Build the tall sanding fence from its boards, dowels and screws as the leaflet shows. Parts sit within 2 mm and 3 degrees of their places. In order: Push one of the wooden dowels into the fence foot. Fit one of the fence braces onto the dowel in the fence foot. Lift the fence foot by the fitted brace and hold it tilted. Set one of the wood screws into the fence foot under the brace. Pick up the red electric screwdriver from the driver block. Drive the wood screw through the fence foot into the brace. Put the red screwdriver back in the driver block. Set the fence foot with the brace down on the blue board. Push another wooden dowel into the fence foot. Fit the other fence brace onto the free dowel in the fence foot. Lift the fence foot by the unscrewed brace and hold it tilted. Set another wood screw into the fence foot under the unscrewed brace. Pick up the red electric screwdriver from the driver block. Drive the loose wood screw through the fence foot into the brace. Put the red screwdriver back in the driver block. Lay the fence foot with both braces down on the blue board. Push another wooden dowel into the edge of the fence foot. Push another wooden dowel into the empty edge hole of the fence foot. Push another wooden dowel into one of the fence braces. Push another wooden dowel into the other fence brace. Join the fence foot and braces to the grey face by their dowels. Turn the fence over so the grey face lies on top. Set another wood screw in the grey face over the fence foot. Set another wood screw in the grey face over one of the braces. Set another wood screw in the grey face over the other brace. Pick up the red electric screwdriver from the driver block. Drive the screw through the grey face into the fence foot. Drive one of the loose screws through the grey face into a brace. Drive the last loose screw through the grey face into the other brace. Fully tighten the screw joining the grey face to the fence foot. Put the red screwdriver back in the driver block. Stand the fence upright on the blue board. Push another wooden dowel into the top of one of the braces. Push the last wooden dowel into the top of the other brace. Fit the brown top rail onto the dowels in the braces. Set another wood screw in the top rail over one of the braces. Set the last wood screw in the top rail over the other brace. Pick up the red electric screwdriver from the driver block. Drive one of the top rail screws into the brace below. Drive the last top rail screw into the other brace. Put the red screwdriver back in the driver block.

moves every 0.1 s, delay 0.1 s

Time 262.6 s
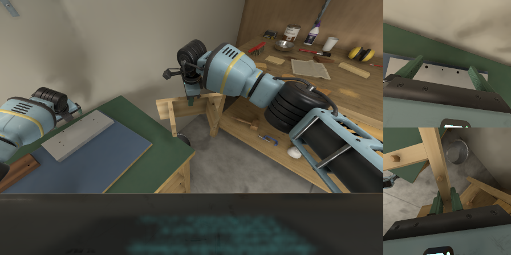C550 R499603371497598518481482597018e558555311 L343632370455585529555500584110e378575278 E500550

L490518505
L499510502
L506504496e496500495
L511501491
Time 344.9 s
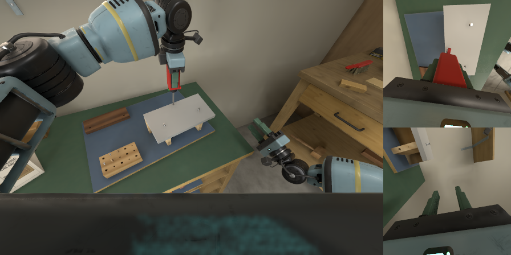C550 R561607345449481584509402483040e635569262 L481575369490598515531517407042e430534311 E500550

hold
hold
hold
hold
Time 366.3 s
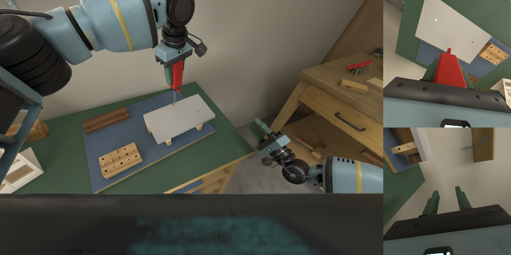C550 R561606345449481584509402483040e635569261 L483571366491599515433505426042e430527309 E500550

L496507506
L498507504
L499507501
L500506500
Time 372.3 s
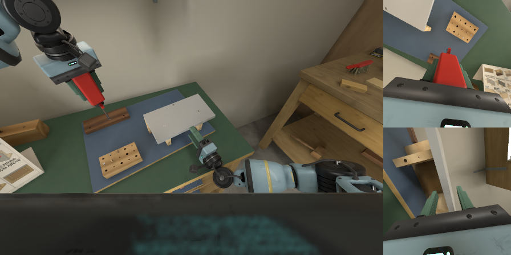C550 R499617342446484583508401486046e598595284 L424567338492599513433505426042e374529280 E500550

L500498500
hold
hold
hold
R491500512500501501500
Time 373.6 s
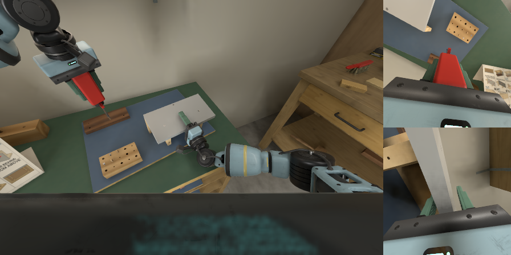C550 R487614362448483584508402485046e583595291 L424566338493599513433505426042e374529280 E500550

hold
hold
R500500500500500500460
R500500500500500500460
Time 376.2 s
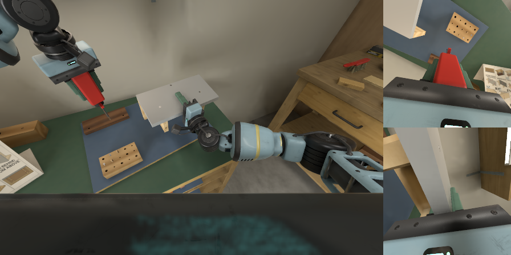C550 R486588363448485584508401487018e587582297 L424566338493599513433505426042e373529280 E500550

B483526474
B480530470
B478533467
B477535464
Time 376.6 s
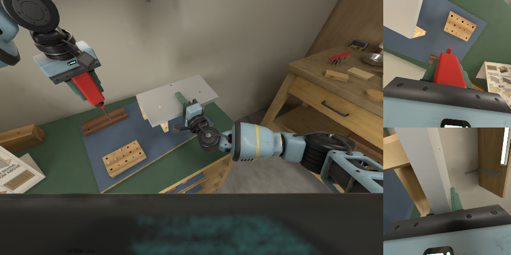C550 R486588363448485584508401487018e587582297 L424566338493599513433505426042e373529280 E500550

B476537462
B476537462
B476537462
B476537462
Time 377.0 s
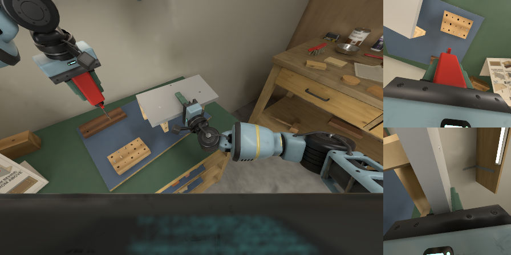C550 R486588363448485584507401486018e588583298 L424566338493599513433505426042e374529280 E500550

B476536463
B477534466
B479531469
B482528472
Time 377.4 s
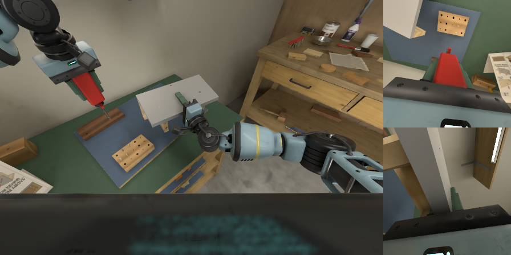C550 R486588363448485584507401486018e588583298 L424566338493599513433505426042e374529280 E500550

B484524475
B487520480
B490515485
B493510490
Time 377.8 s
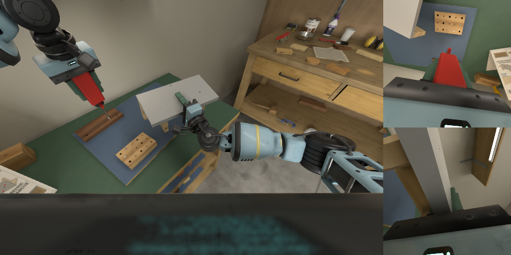C550 R486588363448485584507401487018e588583298 L424566338493599513433505426042e374529280 E500550

hold
hold
hold
hold
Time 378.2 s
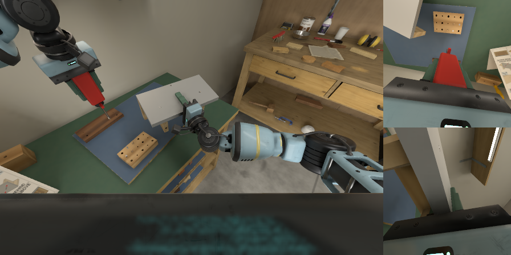C550 R486588363448485584508401486018e588583298 L424566338493599513433505426042e374529280 E500550

hold
hold
hold
hold
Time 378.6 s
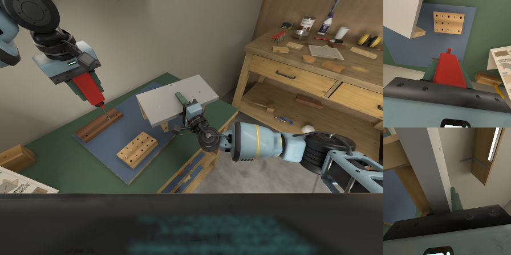C550 R486588363448485584507401486018e588583297 L424566338493599513433505426042e374529280 E500550

R500497500500500500500 L489504492501483497500
R500497499 L478509485501467495500
L472512482501461494500
L473511482501460494500
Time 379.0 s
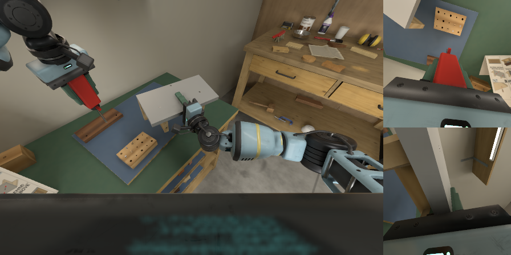C550 R486588363448486585507401488018e588582298 L419569335493599512453508412042e370531276 E500550

L473511483501460494500
L472511484501460495500e485506474
L470511486501460495500e486505473
L467510489501460495500e488506475
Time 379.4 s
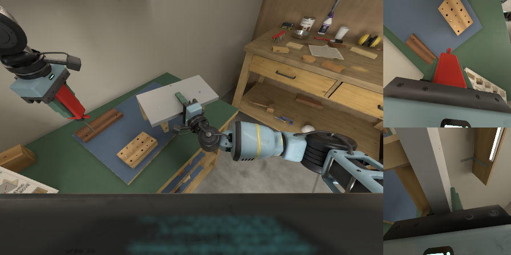C550 R486588363448486584507401488018e588582298 L407574328495599510512510401042e363535265 E500550

L462511493500460495500e490506477
L459511498500460496500
L455509503500460497500
L451510506500461497500
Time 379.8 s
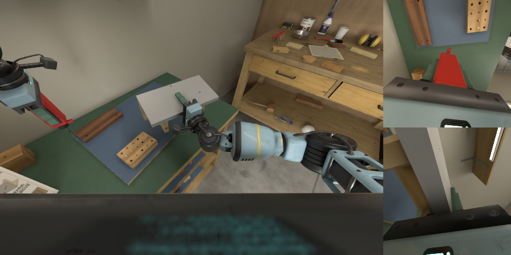C550 R486588363448486584507401488018e588582298 L391579325496600507566508426042e358538255 E500550

L449510508500461497500
L448509508500461497500
L448508506500463498500
L447506503500464498500
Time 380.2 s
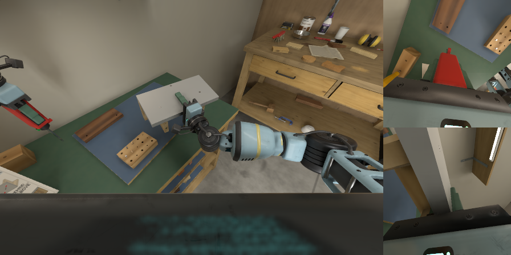C550 R486588363448486584507401488018e588582298 L369584328498600504597503476042e357540252 E500550

L446504499500466499500
L446501494500468499500
L448498489500471499500
L448496485500474499500
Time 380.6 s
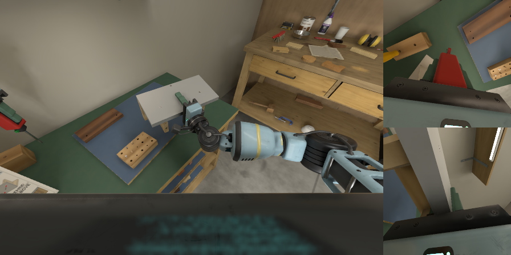C550 R486588363448486584507401488018e588582298 L346587328499600502596500527042e357541251 E500550

L449495482499476500500e500495501
L450496481499477500500
L456504483500480500500
L464512486500484500500
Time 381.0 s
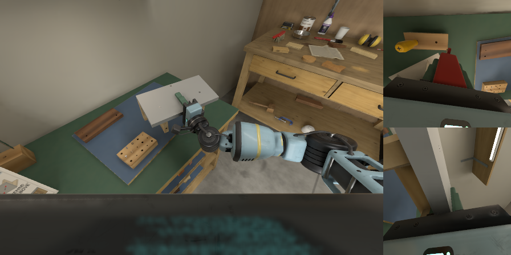C550 R486588362448487584507401488018e588582297 L324586321500600501579500561042e357540251 E500550

L480511493499492500500
L494504499500498501500
hold
hold
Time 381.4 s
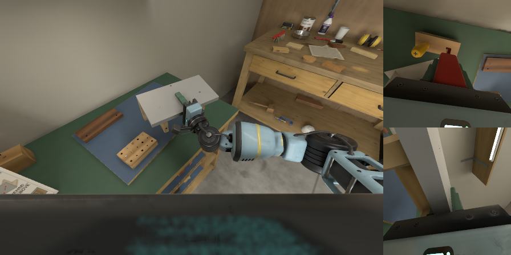C550 R486588362448486584507401488018e588582297 L314591317500600500569500572042e358541254 E500550

hold
hold
hold
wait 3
L501498499
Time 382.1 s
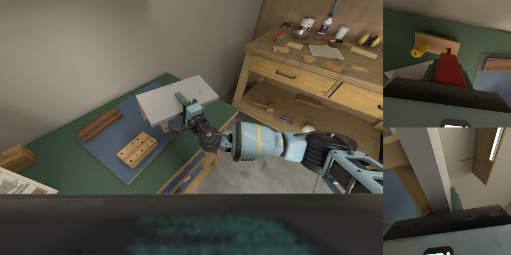C550 R486588362448486584507401488018e588582297 L314590317500600501569500572042e358541253 E500550

L501498498
hold
hold
hold
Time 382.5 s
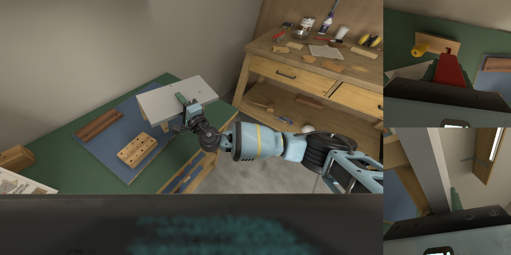C550 R486588362448486584507401488018e588582297 L314590317499600501569500572042e357541253 E500550

L500505499500499499500
L500512498
L500517498
L501519499
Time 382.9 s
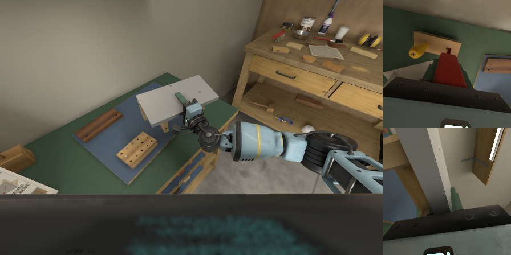C550 R486588362448486584507401488018e588582297 L314594316500600500569499573042e357542253 E500550

L501521499
L501522499
L501523499
L501523499499501499522
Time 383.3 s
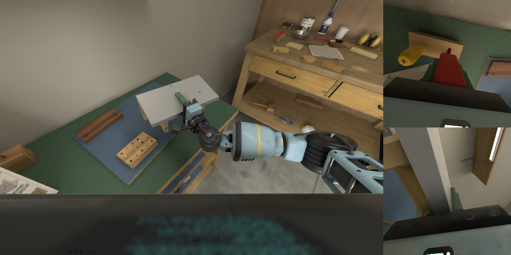C550 R486588362448486584507401488018e588582297 L314604316500600501569500573042e357544252 E500550

L501514499
hold
hold
hold
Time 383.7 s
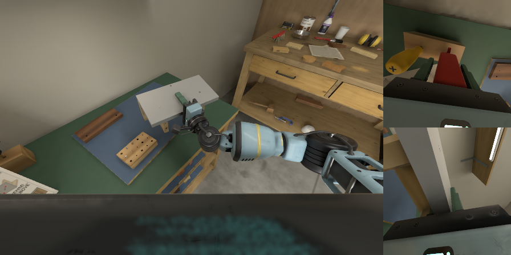C550 R486588362448486584507401488018e588582297 L314609316500600500569500572064e357546254 E500550

L500500499
hold
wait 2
R499482499e500485507 L500478499
R499470499e501470513 L500456499
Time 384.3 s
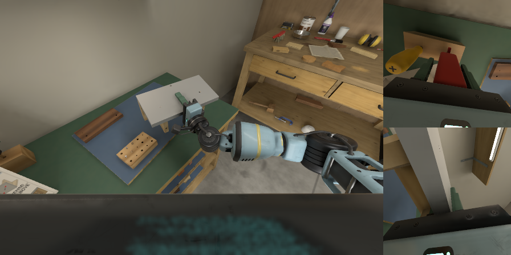C550 R486588362448487585507401488018e588582297 L314608316501600500569500572064e358546254 E500550

R500472499e501475509 L500446499
Re500493502 L502452500500499501500
L516467510
L531482520
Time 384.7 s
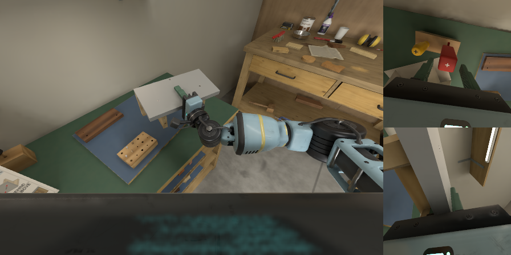C550 R486581363448486585507401488018e588574302 L315588318500600501569500573064e358541254 E500550

L540493526
R500496500 L542498527
L543500527e505496514
L543500527
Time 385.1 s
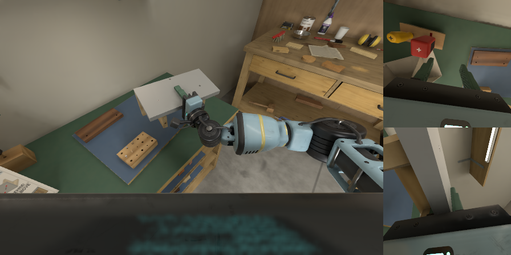C550 R486581363448486584507401488018e588574301 L332585329500600500569500573064e359540257 E500550

L543499528
L542499527
L542499527
L539499525
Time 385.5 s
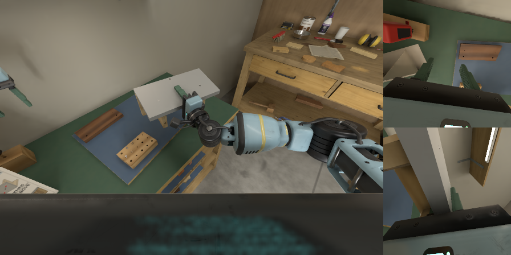C550 R486580363448486584507401488018e588573301 L350585341500600500569500573064e362539265 E500550

L525499516
L509500505
hold
hold
